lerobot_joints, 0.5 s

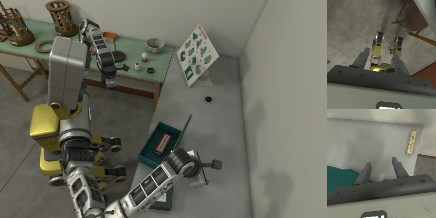R joints 141 66 -116 88 -84 82 26, 511 -415 250, 55 -3 -83, -11 -99 -4, 55. L joints 148 41 -101 127 -39 88 81, 240 121 202, 0 0 -100, 0 -100 0, 63. Torso joints 233. Base. Camera 263 -566 907, 23 57 -79, 96 -29 7
{"right_j1.pos": 141.2, "right_j2.pos": 65.9, "right_j3.pos": -115.6, "right_j4.pos": 87.7, "right_j5.pos": -83.8, "right_j6.pos": 81.6, "right_j7.pos": 26.1, "right_grip.pos": 50, "left_j1.pos": 147.8, "left_j2.pos": 41.1, "left_j3.pos": -101.4, "left_j4.pos": 127.2, "left_j5.pos": -39.3, "left_j6.pos": 88.0, "left_j7.pos": 80.8, "left_grip.pos": 57, "t1.pos": 233.1, "forward.pos": 0.0, "left.pos": 0.0, "turn_left.pos": 0.0}

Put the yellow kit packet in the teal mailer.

{"right_j1.pos": 130.2, "right_j2.pos": 66.7, "right_j3.pos": -122.6, "right_j4.pos": 76.1, "right_j5.pos": -91.9, "right_j6.pos": 67.7, "right_j7.pos": 28.4, "right_grip.pos": 50, "left_j1.pos": 147.7, "left_j2.pos": 41.0, "left_j3.pos": -101.4, "left_j4.pos": 127.1, "left_j5.pos": -39.3, "left_j6.pos": 88.0, "left_j7.pos": 80.8, "left_grip.pos": 57, "t1.pos": 233.2, "forward.pos": -0.1, "left.pos": 0.0, "turn_left.pos": 0.0}
